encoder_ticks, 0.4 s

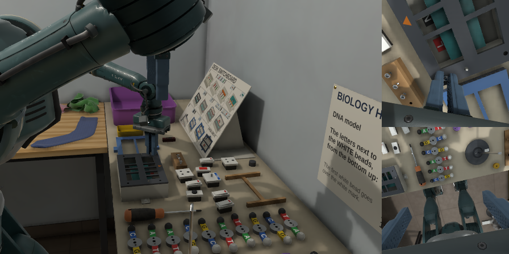R joints 120 25 -86 106 -59 98 -96, 349 -50 389, 0 0 -100, 0 -100 0, 110. L joints 61 72 -80 107 -104 76 -92, 398 364 63, 0 0 -100, -79 61 0, 8. Torso joints 406. Base. Camera 244 -726 562, 23 91 -35, 97 -24 4
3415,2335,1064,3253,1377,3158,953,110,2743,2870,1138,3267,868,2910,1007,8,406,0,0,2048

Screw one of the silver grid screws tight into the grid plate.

3416,2335,1065,3251,1378,3159,952,110,2764,2872,1115,3268,877,2899,376,0,404,0,0,2048
